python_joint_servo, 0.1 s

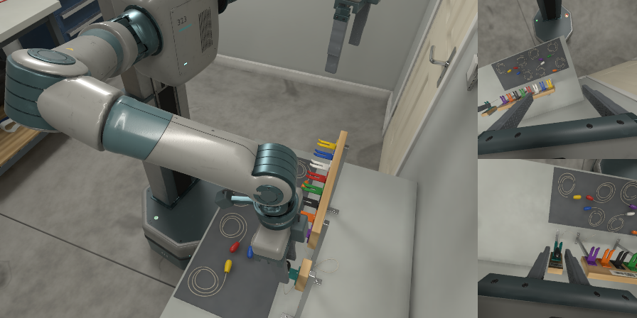R joints -54 130 42 85 -67 64 -168, 687 -445 1074, 17 4 -98, -20 98 0, 38. L joints 115 9 -81 77 -68 107 -107, 585 -24 1289, 0 0 -100, 0 100 0, 128. Torso joints 741. Camera 776 -734 1697, -38 56 -74, 83 55 -1
right.servo_j([-0.941, 2.277, 0.730, 1.488, -1.173, 1.118, -2.941])
right.gripper.move(0.038)
left.servo_j([2.001, 0.155, -1.414, 1.339, -1.194, 1.869, -1.865])
left.gripper.move(0.128)
torso.move(0.741)

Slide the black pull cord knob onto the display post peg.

right.servo_j([-0.894, 2.270, 0.732, 1.495, -1.159, 1.161, -2.944])
left.servo_j([2.002, 0.156, -1.414, 1.340, -1.194, 1.869, -1.865])
